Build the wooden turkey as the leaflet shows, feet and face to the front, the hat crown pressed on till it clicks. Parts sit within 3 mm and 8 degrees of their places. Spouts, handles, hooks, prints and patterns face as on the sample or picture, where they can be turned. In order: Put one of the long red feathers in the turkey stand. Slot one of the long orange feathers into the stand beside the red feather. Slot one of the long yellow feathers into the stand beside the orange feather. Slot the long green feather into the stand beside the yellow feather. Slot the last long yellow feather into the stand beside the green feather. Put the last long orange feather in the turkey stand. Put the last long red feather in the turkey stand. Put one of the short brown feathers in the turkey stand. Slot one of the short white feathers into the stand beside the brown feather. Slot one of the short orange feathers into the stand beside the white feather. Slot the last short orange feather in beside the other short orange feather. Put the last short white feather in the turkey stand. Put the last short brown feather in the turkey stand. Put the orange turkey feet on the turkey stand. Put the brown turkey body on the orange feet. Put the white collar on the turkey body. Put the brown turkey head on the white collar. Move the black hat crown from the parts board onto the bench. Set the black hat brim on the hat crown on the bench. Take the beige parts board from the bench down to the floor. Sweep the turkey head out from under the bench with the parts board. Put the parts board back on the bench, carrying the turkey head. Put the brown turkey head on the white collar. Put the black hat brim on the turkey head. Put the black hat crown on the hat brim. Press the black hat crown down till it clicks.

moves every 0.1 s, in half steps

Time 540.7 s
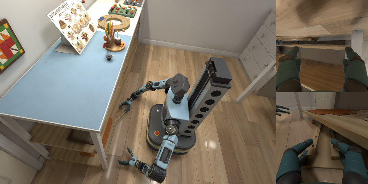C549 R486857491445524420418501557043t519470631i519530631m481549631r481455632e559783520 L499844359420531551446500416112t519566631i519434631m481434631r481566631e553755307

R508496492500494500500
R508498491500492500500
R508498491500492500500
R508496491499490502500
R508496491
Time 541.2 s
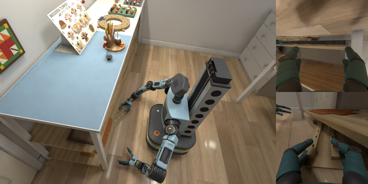C549 R487858490446524419417500556043t519470631i519530631m481550631r481456632e559782521 L499844359420531551446500416112t519566631i519434631m481434631r481566631e553755308

R508496491500490500500
R509496489500490500500
R509496489500488500500
R509496489500488500500
R509496489500488500500
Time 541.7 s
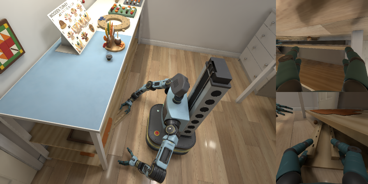C549 R488858489448524418416500554043t519470631i519530631m481550631r481456632e559782521 L499844359420531551446500416112t519566631i519434631m481434631r481566631e553755308

R510496487500486500500
R510496487
R510496487500486500500
R510496487500486500500
R512496488500486500500
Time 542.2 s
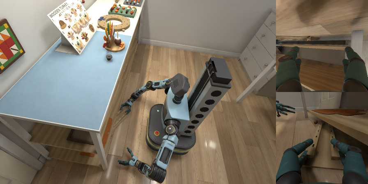C549 R489858487451524416414500551043t519470631i519530631m481550631r481456632e558782521 L499844359420531551446500416112t519566631i519434631m481434631r481566631e553755308

R512496488499486502500
R512496488499486502500
R512496488500486500500
R512496488500486500500
R509496489
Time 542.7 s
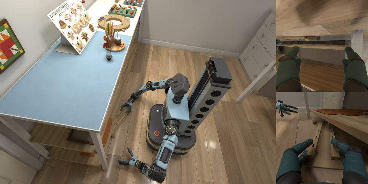C549 R490858485454524415412500548043t519470631i519530631m481550631r481456632e558782520 L499844359420531551446500416112t519566631i519434631m481434631r481566631e553755307

R508496491500488500500
hold
hold
hold
hold
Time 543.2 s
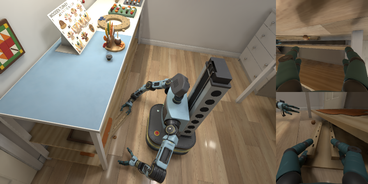C549 R491858484455524414411500546043t519470631i519530631m481550631r481456632e558782520 L499844359420531551446500416112t519566631i519434631m481434631r481566631e553755307

hold
hold
hold
hold
hold
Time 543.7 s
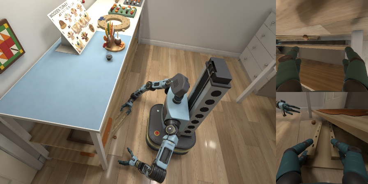C549 R491858484456524413411500545043t519470631i519530631m481550631r481455632e558782519 L499844359420531551446500416112t519566631i519434631m481434631r481566631e553755307

hold
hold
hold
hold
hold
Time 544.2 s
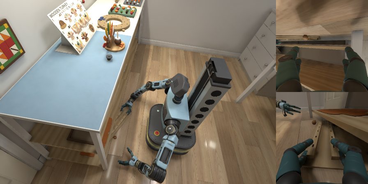C549 R491858484457524413410500544043t519470631i519530631m481549631r481455632e557782519 L499844359420531551446500416112t519566631i519434631m481434631r481566631e553755307

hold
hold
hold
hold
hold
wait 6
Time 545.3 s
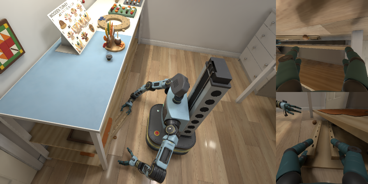C549 R491857484458524412410500543043t519470631i519530631m481549631r481455632e557782519 L499844359420531551446500416112t519566631i519434631m481434631r481566631e553755307

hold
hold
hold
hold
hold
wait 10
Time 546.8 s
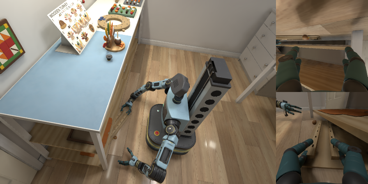C549 R491857484458524412410500543043t519470631i519530631m481549631r481455632e557782519 L499844359420531551446500416112t519566631i519434631m481434631r481566631e553755307

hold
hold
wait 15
R503498499499498502500
R505498498
R508498497500496500500
